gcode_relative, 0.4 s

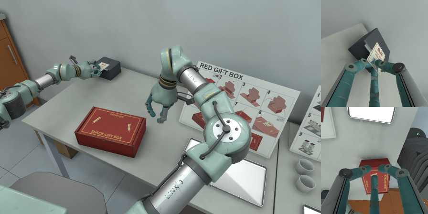R 526 -198 193, -1 14 -99, -85 52 8, 21, tips 0 -18 146, 16 9 146, -16 9 147. L 878 259 75, 89 -22 -41, 40 -10 91, 4, tips 0 10 146, 9 -5 145, -8 -5 145. Base. Camera -18 -334 746, 72 17 -67, 29 -96 6

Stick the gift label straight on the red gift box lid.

T1 G91 G1 X0.0 Y0.0 Z0.0 A0.0 B0.0 C0.0 S20.7
T2 G91 G1 X0.4 Y0.3 Z0.5 A0.0 B0.0 C0.0 S0.0
T2 M100 (thumb) 0.0 -1.2 -0.4
T2 M100 (index) -1.8 0.7 -1.1
T2 M100 (middle) 1.4 0.9 -0.6
